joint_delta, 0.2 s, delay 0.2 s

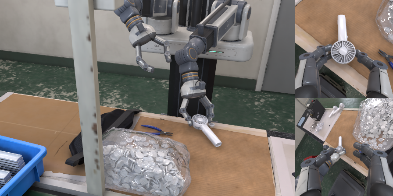R joints 4 101 91 43 -77 60, 649 -49 245, 40 64 -66, 53 -75 -41, 47, tips 0 -33 146, 12 31 146, -12 31 146. L joints -18 80 64 -33 -59 153, 630 102 32, 51 32 -79, 55 -84 1, 50, tips 0 33 145, 12 -35 146, -12 -33 146. Torso joints 549. Camera 1575 139 624, -85 -21 -48, -25 97 2

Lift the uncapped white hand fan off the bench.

R503485504527497443501t500500500i500500500m500500500 L518545498563471450485t500476493i500521495m500519496
